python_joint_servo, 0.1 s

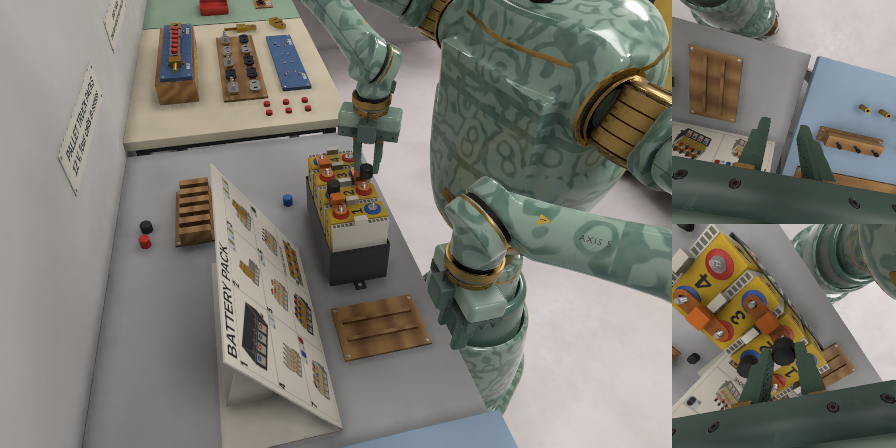R joints 121 25 -113 133 -104 79 -154, 308 -82 228, 1 0 -100, -81 59 -1, 26. L joints 119 70 -118 129 121 -96 77, 364 301 216, 0 0 -100, 17 99 0, 32. Torso joints 354. Base. Camera 675 588 772, -30 -67 -68, -91 40 1
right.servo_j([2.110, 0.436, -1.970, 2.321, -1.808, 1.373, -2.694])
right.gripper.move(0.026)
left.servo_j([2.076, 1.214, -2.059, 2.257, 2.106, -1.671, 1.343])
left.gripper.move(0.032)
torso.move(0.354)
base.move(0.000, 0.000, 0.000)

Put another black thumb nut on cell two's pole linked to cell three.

right.servo_j([2.073, 0.425, -2.005, 2.316, -1.860, 1.346, -2.665])
right.gripper.move(0.000)
